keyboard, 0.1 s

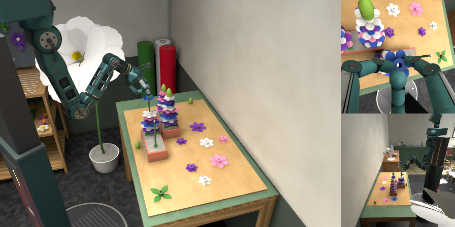R -124 687 1205, 52 83 -19, -36 1 -93, 22, tips 0 -16 141, 18 10 157, 19 -11 99. Base. Camera 1731, -1 55 84, 100 1 0

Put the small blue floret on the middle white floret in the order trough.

> d1 f2 i1 x15
